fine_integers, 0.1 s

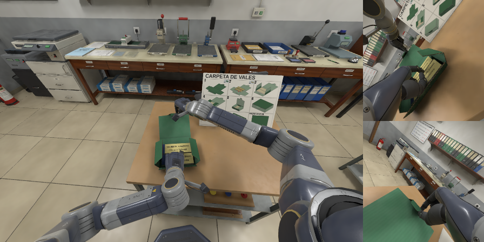R 660 -73 103, 35 13 -93, 86 34 38, 0, tips 16 42 124, 16 54 125, 7 45 63, -10 43 56, -22 42 51. L 409 -26 9, 33 16 -93, -92 29 -28, 0, tips 33 -78 94, 30 -109 122, 5 -40 64, -10 -38 59, -22 -38 54. Base. Camera 114 -12 585, 70 -10 -70, -14 -99 0
65973,-7260,10341,16299,23807,4616,0,1591,4151,12366,1633,5383,12527,655,4452,6307,-1040,4251,5597,-2190,4202,5100,40897,-2597,869,-16763,21999,-1020,0,3320,-7849,9413,2985,-10900,12159,519,-4022,6369,-1001,-3786,5894,-2207,-3779,5435,0,0,0

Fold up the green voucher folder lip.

64135,-7196,12077,15629,22996,6279,14,1645,5593,11815,1910,3726,11803,652,4453,6298,-1061,4276,5568,-2149,4199,5096,40848,-2523,467,-16763,22107,-732,0,3319,-7842,9410,3088,-10248,12357,518,-4024,6359,-1004,-3792,5872,-2187,-3781,5434,2,-1,-2
